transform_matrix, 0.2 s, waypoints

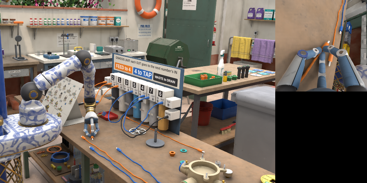R 369 -106 15, -33 -70 -64, -92 9 37, 6, tips 0 -6 146, 12 7 147, -8 9 147. Base. Camera -475 -1553 741, 61 75 -26, 78 -62 4
matrix: 0.202 -0.922 -0.330 0.369 -0.711 0.094 -0.697 -0.106 0.673 0.375 -0.637 0.015; gripper: 0.006; thumb: 0.000 -0.006 0.146; index: 0.012 0.007 0.147; middle: -0.008 0.009 0.147
base: 0.000 0.000 0.000

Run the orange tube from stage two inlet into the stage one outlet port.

matrix: 0.202 -0.921 -0.333 0.366 -0.716 0.093 -0.692 -0.108 0.668 0.378 -0.640 0.011; gripper: 0.000; thumb: 0.000 -0.004 0.144; index: 0.004 0.002 0.143; middle: -0.003 0.002 0.143
